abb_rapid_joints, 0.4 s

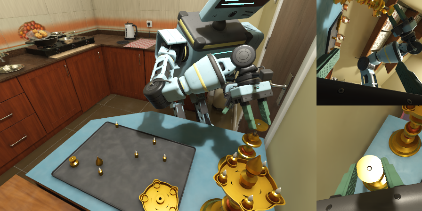R joints 101 36 -52 107 -135 100 55, 621 -207 252, 64 -4 -77, -7 -100 -1, 46. L joints 9 10 -32 130 -102 24 -154, 348 -37 121, 53 -82 21, 2 26 96, 110. Torso joints 380. Base. Camera 858 -633 578, -77 31 -56, 38 93 -1
T_ROB_R: MoveAbsJ [100.9,35.7,-51.7,106.9,-134.5,100.0,54.9], vmax, fine, tool0;
T_ROB_R: g_MoveTo 46.0;
T_ROB_L: MoveAbsJ [9.3,10.1,-31.5,129.9,-102.2,24.4,-154.3], vmax, fine, tool0;
T_ROB_L: g_MoveTo 110.0;
Set_torso [380.4];
Set_base [0.0,0.0,0.0];

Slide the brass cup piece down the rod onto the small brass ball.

T_ROB_R: MoveAbsJ [97.8,36.6,-52.7,108.0,-136.6,97.6,55.8], vmax, fine, tool0;
T_ROB_R: g_MoveTo 35.7;
Set_base [-0.1,0.0,0.0];
